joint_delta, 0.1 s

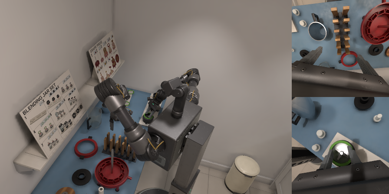R joints 99 74 -124 129 -39 -5 -107, 401 -321 86, 22 45 -87, 90 -44 -1, 45. L joints 138 6 -126 122 -41 27 -158, 411 80 271, 0 0 -100, 0 100 0, 110. Torso joints 783. Base. Camera -281 976 1364, 39 -70 -60, -83 -55 10

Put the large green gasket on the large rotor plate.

R489499498494510497491503 L500500500499500500500500 B500500500
